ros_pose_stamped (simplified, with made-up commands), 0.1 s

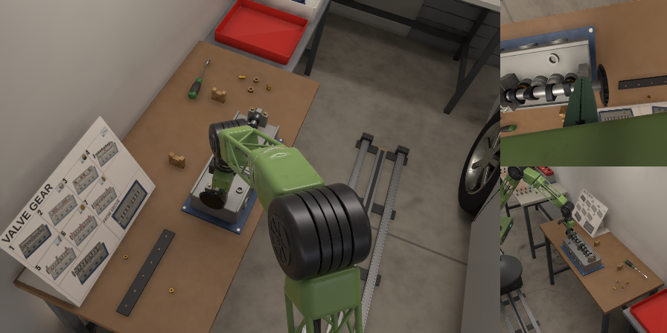R 835 -192 144, 0 0 -100, -68 74 0, 0. Base. Camera 287 197 1205, 45 -38 -81, -53 -84 11
pose: {position: {x: 0.8347, y: -0.1922, z: 0.1439}, orientation: {x: -0.364, y: 0.931, z: 0.001, w: 0.003}}
gripper: {position: 0.0000}
base: {forward: 0.0000, left: 0.0000, turn_left: 0.000}

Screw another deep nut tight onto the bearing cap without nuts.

pose: {position: {x: 0.8349, y: -0.1931, z: 0.1379}, orientation: {x: -0.188, y: 0.982, z: 0.001, w: -0.001}}
base: {forward: 0.0001, left: -0.0001, turn_left: 0.000}
